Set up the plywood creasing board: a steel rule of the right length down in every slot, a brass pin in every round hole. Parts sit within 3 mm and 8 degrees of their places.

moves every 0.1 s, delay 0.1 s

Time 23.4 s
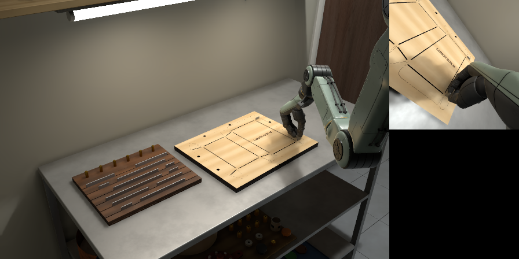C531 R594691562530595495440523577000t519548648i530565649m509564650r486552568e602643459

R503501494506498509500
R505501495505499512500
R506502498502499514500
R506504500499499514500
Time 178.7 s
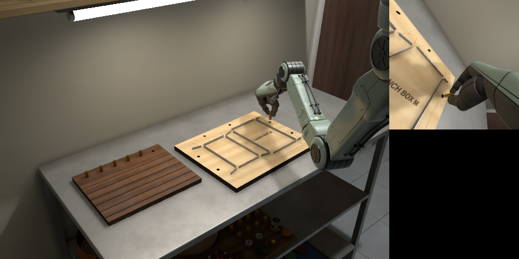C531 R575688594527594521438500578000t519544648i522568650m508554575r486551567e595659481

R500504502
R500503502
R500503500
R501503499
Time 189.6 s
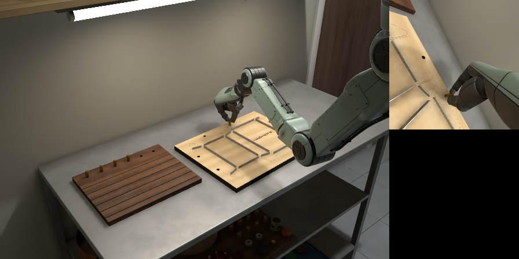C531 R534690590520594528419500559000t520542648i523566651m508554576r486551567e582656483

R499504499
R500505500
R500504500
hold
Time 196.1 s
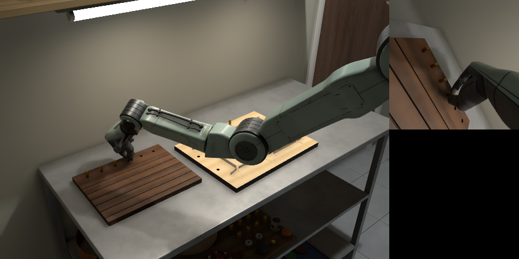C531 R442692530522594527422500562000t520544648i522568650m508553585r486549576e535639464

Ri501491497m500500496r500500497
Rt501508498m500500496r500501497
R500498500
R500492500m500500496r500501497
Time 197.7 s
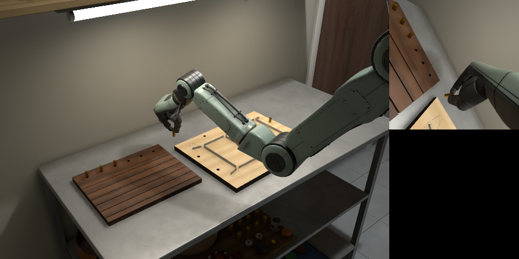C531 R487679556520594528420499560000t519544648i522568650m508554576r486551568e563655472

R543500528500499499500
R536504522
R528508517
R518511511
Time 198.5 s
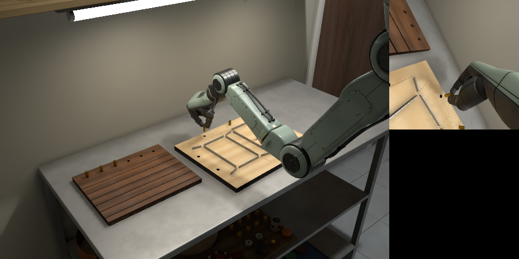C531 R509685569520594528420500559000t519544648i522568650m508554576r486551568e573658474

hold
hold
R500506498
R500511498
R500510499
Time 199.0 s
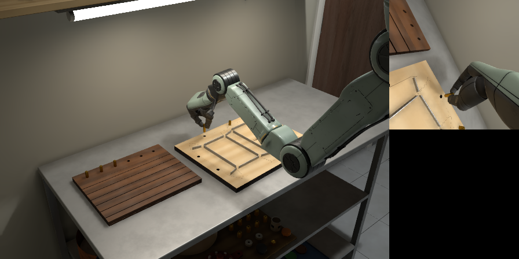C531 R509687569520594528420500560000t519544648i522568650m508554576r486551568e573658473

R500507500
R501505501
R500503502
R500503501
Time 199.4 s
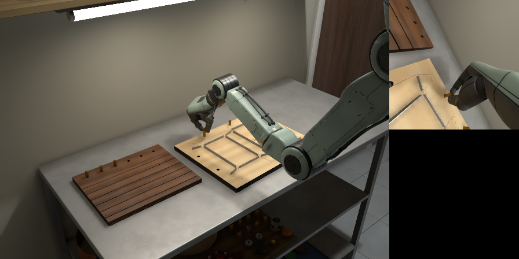C531 R509689569520594528420500560000t519544648i522568650m508554576r486551568e574659473

R500504500
hold
Rt502508497m500500499r500501499
hold
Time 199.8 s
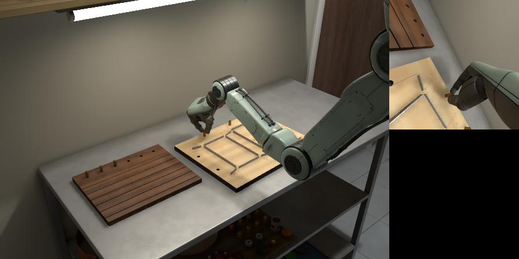C531 R509690569520594528420500560000t519544648i522568650m508554576r486551568e574659473

hold
R500502500
R500504499
R500505499
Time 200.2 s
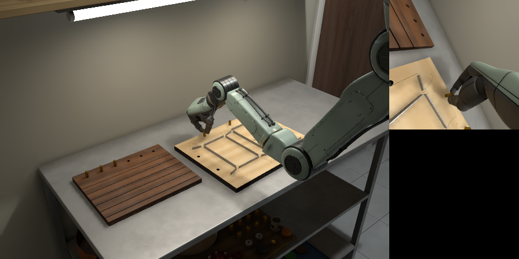C531 R509691569520594528420500560000t520544648i522568650m508554576r486552567e574659472

R500504500
hold
hold
R500500500
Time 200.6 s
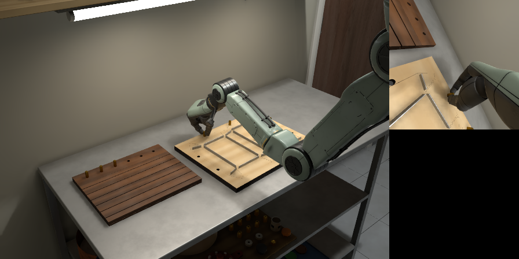C531 R509693569520594528420500560000t520544648i522568650m508554576r486552567e574659472

hold
Rt502506499i501494498
R500501500t500502499i500498499
Rt500499500i500501500
hold
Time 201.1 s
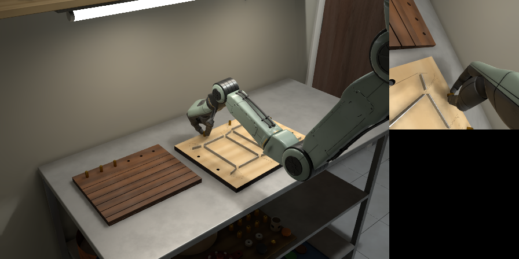C531 R509693569520594528420500560000t519543648i522569650m508554576r486552567e574659472

Rt500499500i500501500
Ri500501500
Rt500497500i499503500
Rt500496500i499504500
Rm500500502r500499502
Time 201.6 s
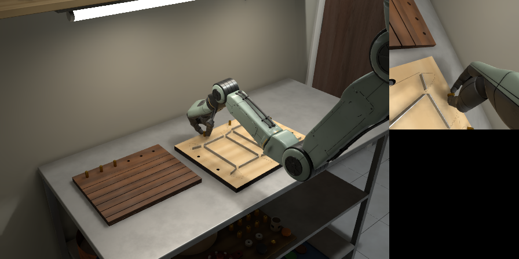C531 R509693569520594528420500560004t519540648i521572650m508554576r486552567e574659472

Ri500503500r500498506
R500499500t501498500i500503500m500499508r500499507
R500492500t500494501i499506500m500497508r500499507
R499484499t500493501i499506500m499499508r500499506
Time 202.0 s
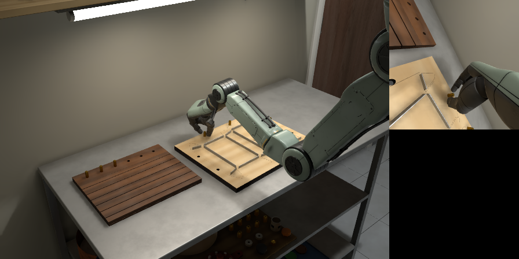C531 R509692569520594528420500560009t519537648i521577650m508552583r486550574e574659472

R493480496m499500506r500498505
R484480490m500500503r500499503
R472487483m500500503
R462495476r500500501
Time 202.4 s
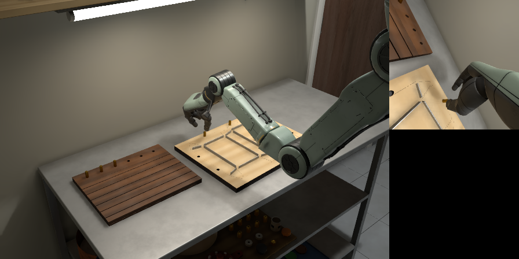C531 R501684565520594528420499560016t519531649i520581650m508552588r486548579e570657473

R455499471499501500500
R451500468
R448500467500501500500
R448500467
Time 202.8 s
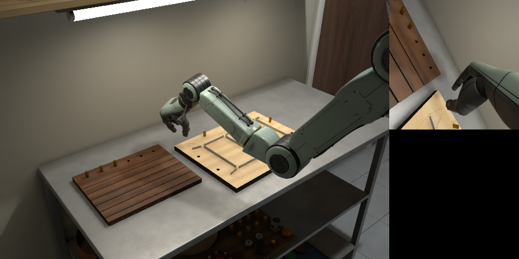C531 R480684551521594527421500561016t519531649i520581650m508552589r486548580e558654470

R448499467
R449500467
R449500467500501500500
R450499468
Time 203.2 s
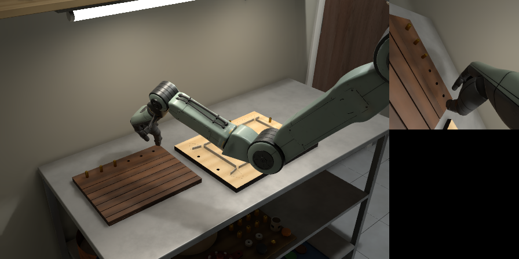C531 R457684537522594527421501562016t519531649i520581650m508552589r486548580e544646466

R454499470
R459500473500500501500
R466500478
R473500483500500501500
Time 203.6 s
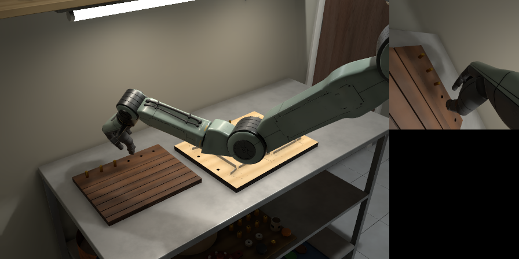C531 R438684526522594527422501562016t519531649i520581650m508552589r486548580e531635463

R482504489
R490508494500500501500
R496507497
hold
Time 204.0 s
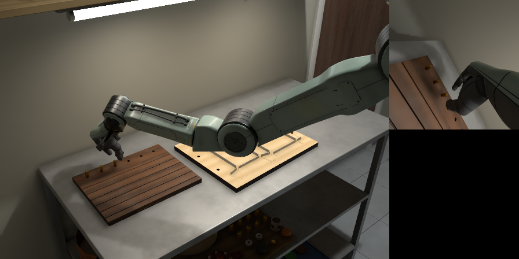C531 R432686522522594527422501563016t519531649i520581650m508552589r486548580e527631462

R500499500
hold
hold
hold
R500506500t500504500i500497500
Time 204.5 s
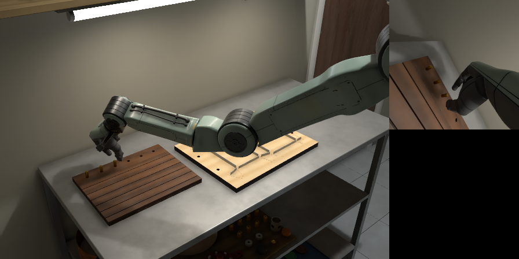C531 R432686522521594527422500563016t519531649i520581650m508552589r486548580e527631462

R500512500t500506500i500496500
R500514500i500496500
R500512500t500505500i500496500
R500507500t500504500i500496500
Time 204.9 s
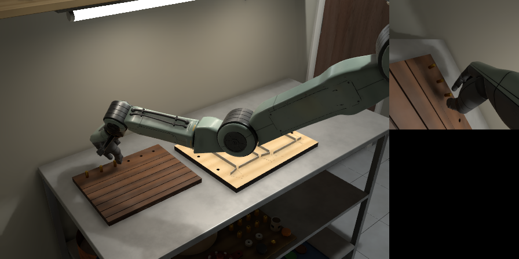C531 R432691522522594527422500563009t519537649i520578650m508552589r486548580e527631462

Rt500505500i500496500
Rt500505500i500495500
Rt500505500i500495500
Rt500505500i500495500
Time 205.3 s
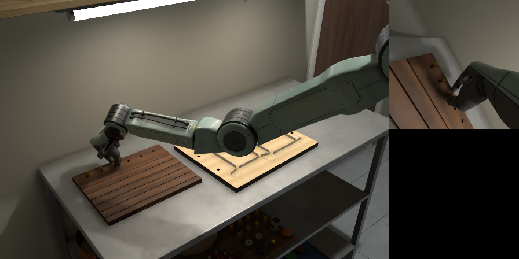C531 R432692522521594527422500563001t519542649i521572650m508552590r486548580e527630462

Rt500505500i501495500
Rt500502499i500498499
Rt501505498i501495498m500500498r500500498
Rt501509496i501491496m500500496r500500496
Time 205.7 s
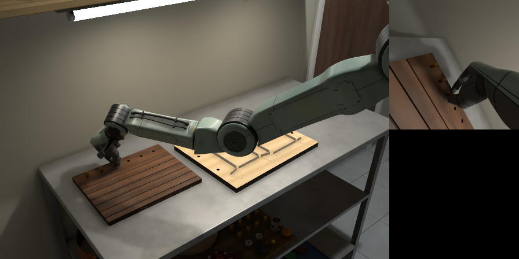C531 R432692522521594527422500563000t519544649i521570650m508552590r486548580e527631462

Rt501510497
Rt501510497i501491497m500500496r500500496
Rm500500496r500500497
R500498500m500500496r500500497
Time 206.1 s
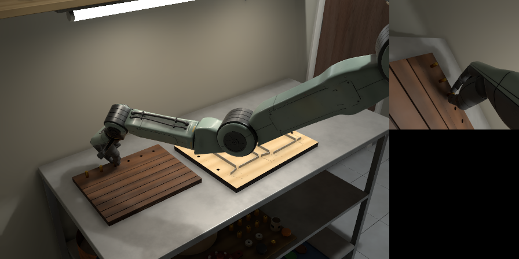C531 R432692522521594527422500563000t519545648i522569650m508552585r487548575e527631462

R500492500m500500496r500501497
R501485501
R507478502m500500496r500501497
R514475503
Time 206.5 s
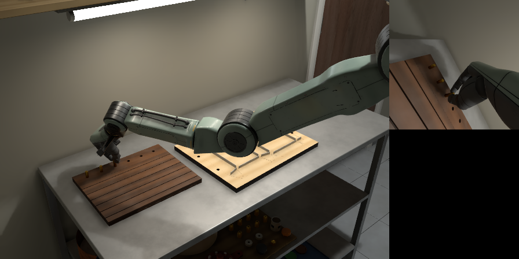C531 R432688523521594527422500562000t519545648i522569650m508553580r486549571e528632462

R524481504m500501497r500501497
R532487506
R541493509500500499500
R548497510500499499500t502509497m500501499r500502499
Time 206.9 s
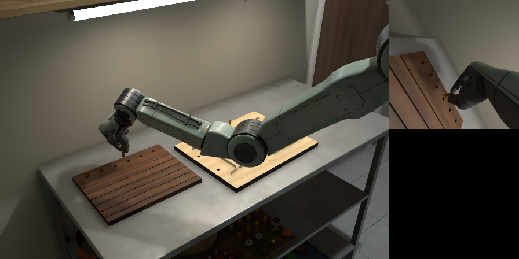C531 R444680524520594527422499562000t519546648i522569650m508554577r486550568e538643461

R554500511
R557501512
R559501513499499499500
R560501513
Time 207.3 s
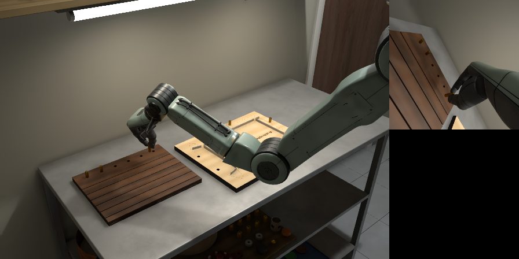C531 R468679529520594527421499561000t519546648i522569650m508554576r486552567e556656460

R557501512
R552501510500500499500
R545502509
R537506508500500498500
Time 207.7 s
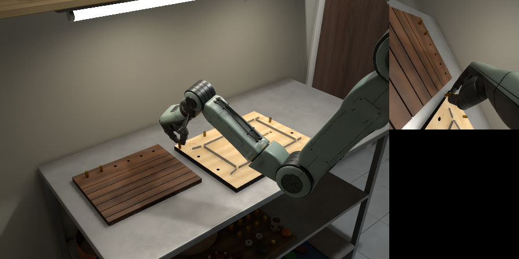C531 R492679533519594528420499560000t519546648i522569650m508554576r486552567e571663457

R527510506
R515513504500500499500
R506512501
R503507500
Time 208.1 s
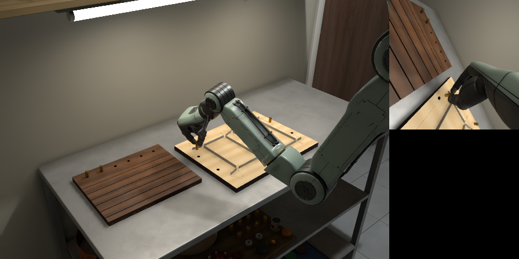C531 R502684535520594528420500559000t519546648i522569650m508554576r486552567e577666455

hold
hold
hold
hold
R500506499
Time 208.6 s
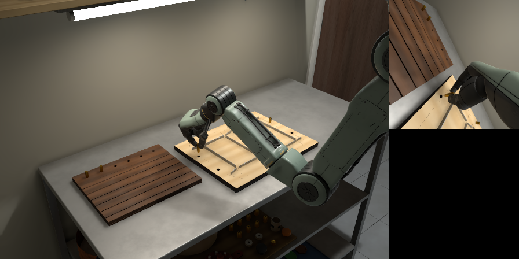C531 R502685535520594528420500560000t519546648i522569650m508554576r486552567e577666455

R501511498
R501510499
R500506500
R500505501
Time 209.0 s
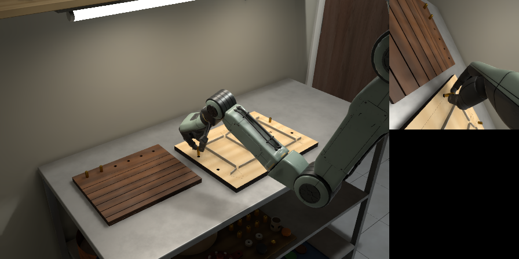C531 R502688534521594528420500560000t519546648i522569650m508554576r486552567e579666454

R500504501
R501504501
R501503500
R500502499
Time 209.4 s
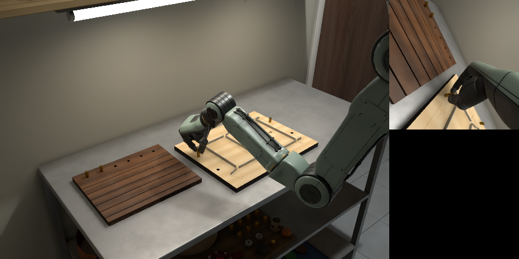C531 R502690535521594528420500560000t520546648i522569650m508554576r486552567e579666453

hold
R500500500
hold
hold
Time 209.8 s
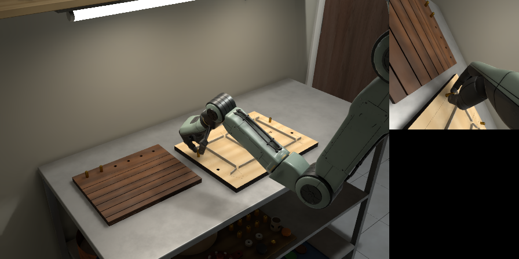C531 R502691535521594528420500560000t520546648i522569650m508554576r486552567e579667453

R501502500
R501504500
R501505499
R501504500
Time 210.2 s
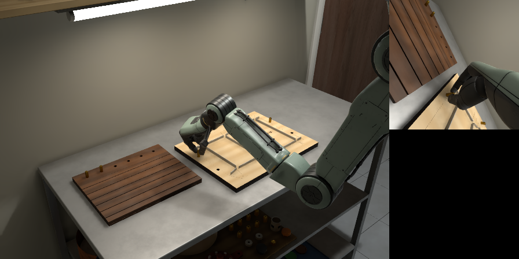C531 R503692535520594528420500560000t520546648i522569650m508554576r486552567e580667453

hold
R500501500
hold
hold
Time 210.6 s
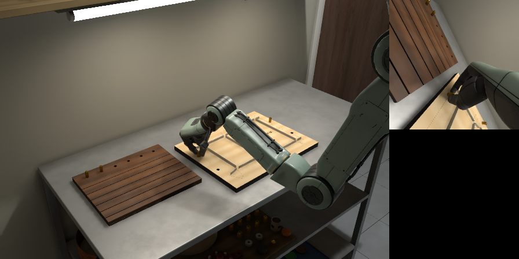C531 R503693534521594528420500560000t520546648i522569650m508554576r486552567e580667453

Rt501507498i501493498
R500501500t500502499i500498499
Rt500499500i500501500
hold
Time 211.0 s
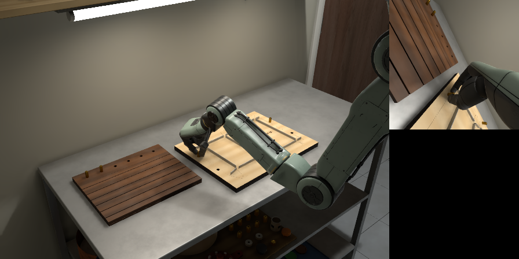C531 R503693534520594528420500560000t520545648i521570650m508554576r486552567e580667453

Rt500499500i500501500
Ri500501500
Rt500497500i499503500
Rt500494500i499505500m500499503r500498503
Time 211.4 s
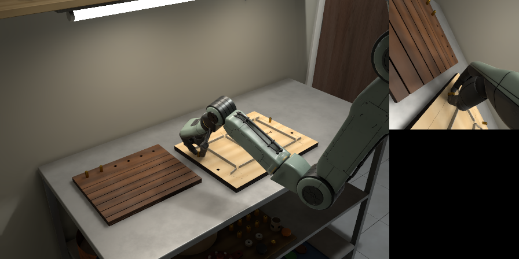C531 R503693534521594528420500560001t519543648i521572650m508554576r486552567e580667453

Rt500494500m500499504r500497507
Rm500499509r500497508
R500498500t500497500m500500506r500498507
R500491500t500495500i499504500m500501505r500499505
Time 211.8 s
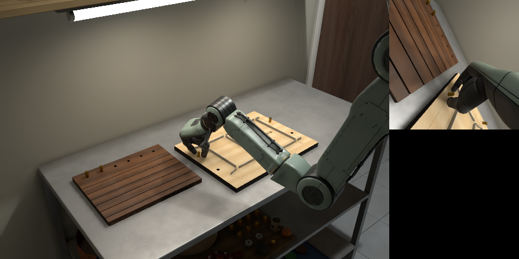C531 R503693534521594528420500560009t519537648i521576650m508553584r487548576e580667453

R499484500t500494500i499505500m500500503r500500504
R490480497500499500500m500500503
R478480494500498500500
R464487490500497500500m500500502
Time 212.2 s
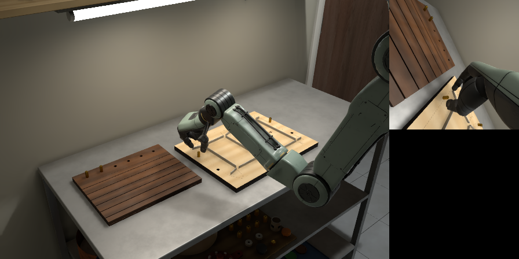C531 R498685533520594528419500558017t519531648i520581650m508553587r487548580e575665455

R452496487500496500500
R443500485500496500500
R439500484500495500500m500499501
R437500483500495500500
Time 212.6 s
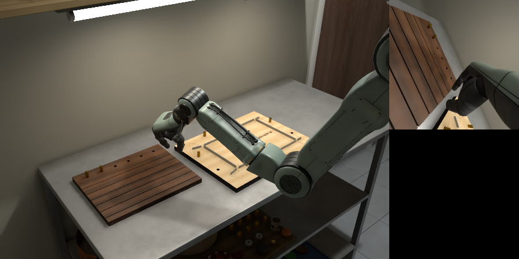C531 R474684528519594529415501553017t519531648i520582650m508553589r487548580e560659458

R437500483500495501500
R438499483500494501500
R441499484500494501500
R445500485500495502500
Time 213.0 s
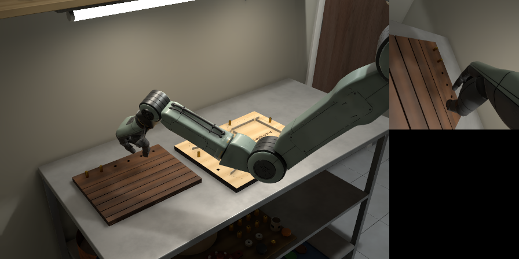C531 R446684521518594530411502546017t519531648i520582650m508552590r487548580e542647460

R450500486500496502500
R457500488500496502500
R463500490500497502500
R474504493500498502500
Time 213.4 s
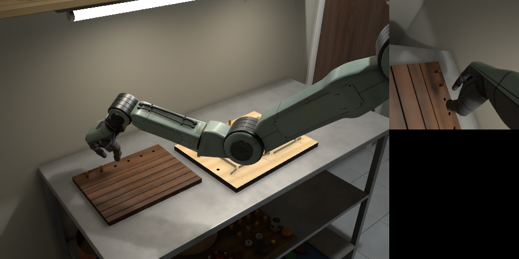C531 R426684516516594531409501542017t519531648i520582650m508552590r487548580e528633460

R484508497500498501500
R493507499
hold
hold
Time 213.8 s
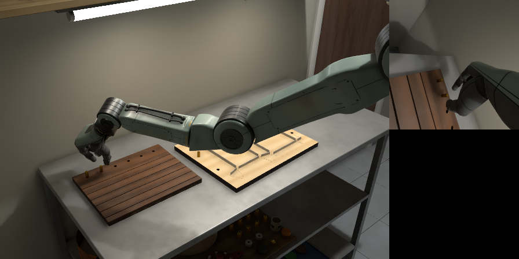C531 R422686515515594531409501540017t519531648i520582650m508552590r487548580e524628461

hold
hold
R500507501i500499500
R500513501t500504500i500496500
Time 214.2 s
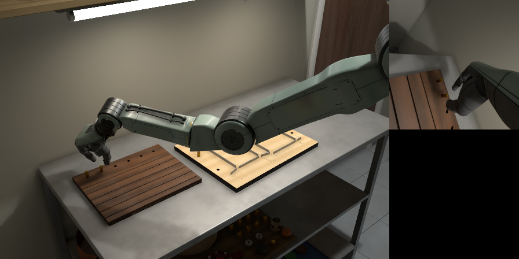C531 R422687515514594532408500540017t519531648i520581650m508552590r487548580e524628461

R501514500i500495500
R501512500i500495500
R501507500t500503500i500495500
R500502500t500503500i500495500
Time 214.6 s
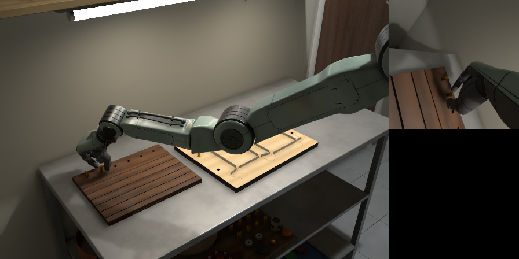C531 R422692515514594532408500540010t519535648i521576650m508552589r487548580e524628461

Rt500503500i500495500
Rt500503500i501495500
Rt500503500i501495500
Rt500503500i501495500
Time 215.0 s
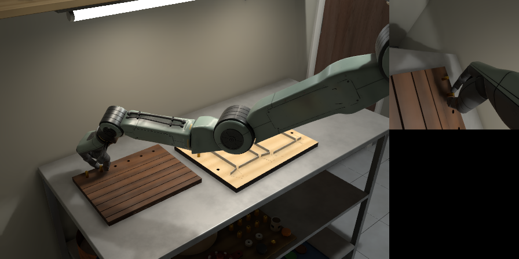C531 R422692515514594532408500540003t519539648i522570650m508552589r487548580e524628461

Rt500503500i500495500
Rt500504501i500499500
R500500500t500499500i500498499
Rt500503499i501494498m500500499r500500499
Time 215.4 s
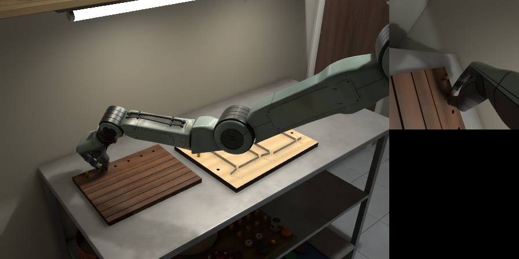C531 R422692515514594532408500540000t519541649i522568651m508552589r487548580e524628461

Rt501507497i502490497m500500497r500500497
Rt501510497i502488496m500499496r500500496
R500498500m500500496
R501491500m500500496r500500497
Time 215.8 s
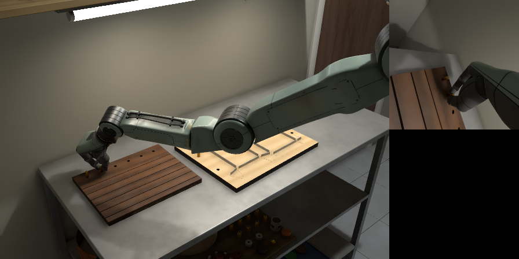C531 R422692515514594532408500540000t520542648i522566650m508552585r487548576e524628461

R502483500m500500496r500500497
R508477500m500500496r500500497
R517475501m500500496r500501497
R526481501m500500496r500501497
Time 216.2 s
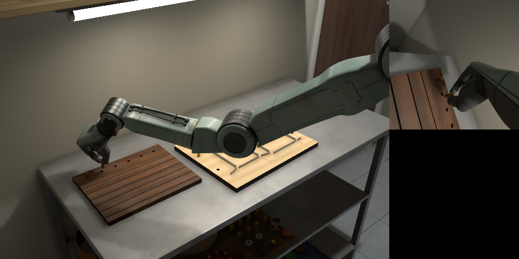C531 R426683515514594532408500540000t519542648i522566650m508552580r487549572e528633460

R533489501
R537494501m500501497r500501497
R543497501
R548499502499499499500
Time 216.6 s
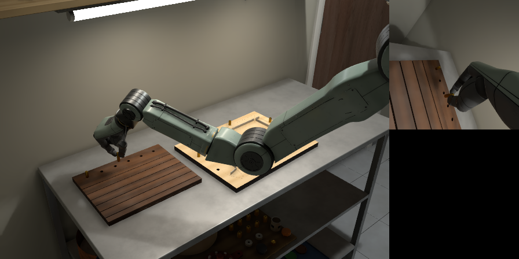C531 R442679515513594532408499540000t519542648i522566650m508553577r486550569e541646458

R553501502m500501499r500502499
R558501502500500499500
R562501502500500499500
R565501502
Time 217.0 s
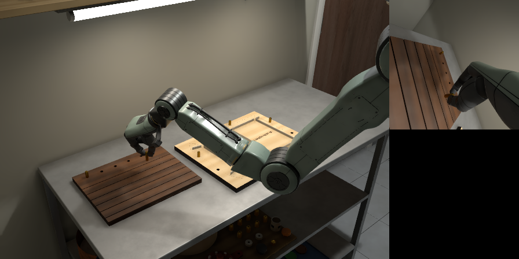C531 R467679515512594532408499539000t519542648i522566650m508554576r486552568e560659455

R566501502500499498500
R566501502
R564500502
R559501502
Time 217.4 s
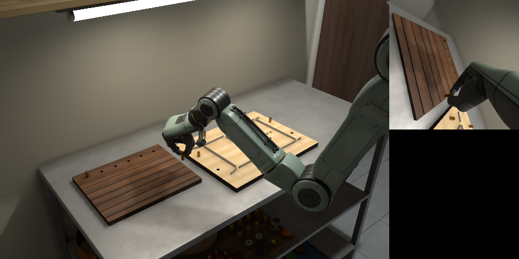C531 R496679515512594532407499537000t519542648i522566650m508554576r486552568e580668449

R553502501499500499500
R544505501499499499500
R533508501
R520513501i501491497
